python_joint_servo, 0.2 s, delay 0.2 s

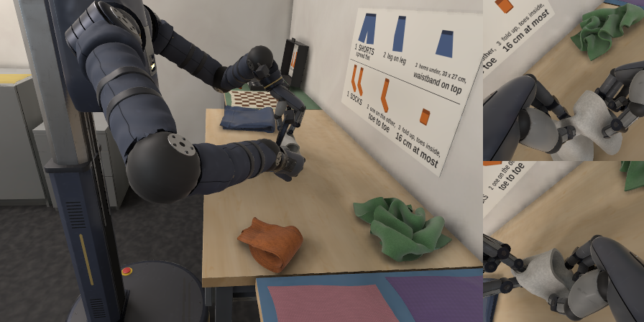R joints 42 62 -75 114 57 -12 105, 475 -97 244, -2 96 -26, 89 -11 -44, 19, tips 15 22 124, 15 68 125, 6 44 74, -10 40 66, -21 39 60. L joints 54 14 -62 108 33 -89 58, 495 -57 289, -8 -12 -99, -95 30 4, 0, tips 15 -32 124, 17 -49 125, 6 -45 63, -10 -43 56, -22 -42 51. Torso joints 758. Base. Camera 233 -889 624, 14 88 -45, 99 -14 4
right.servo_j([0.734, 1.073, -1.309, 1.986, 0.987, -0.217, 1.824])
right.gripper.move(0.019)
right.move_thumb(0.015, 0.022, 0.124)
right.move_index(0.015, 0.068, 0.125)
right.move_middle(0.006, 0.044, 0.074)
right.move_ring(-0.010, 0.040, 0.066)
right.move_little(-0.021, 0.039, 0.060)
left.servo_j([0.938, 0.249, -1.085, 1.879, 0.570, -1.557, 1.007])
left.gripper.move(0.000)
left.move_thumb(0.015, -0.032, 0.124)
left.move_index(0.017, -0.049, 0.125)
left.move_middle(0.006, -0.045, 0.063)
left.move_ring(-0.010, -0.043, 0.056)
left.move_little(-0.022, -0.042, 0.051)
torso.move(0.758)
base.move(0.000, 0.000, 0.000)

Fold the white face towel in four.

right.gripper.move(0.010)
right.move_thumb(0.015, 0.028, 0.124)
right.move_index(0.015, 0.061, 0.125)
right.move_middle(0.006, 0.043, 0.074)
left.servo_j([0.938, 0.249, -1.085, 1.879, 0.569, -1.557, 1.007])
left.move_thumb(0.018, -0.063, 0.111)
left.move_index(0.023, -0.020, 0.108)
left.move_ring(-0.010, -0.043, 0.055)
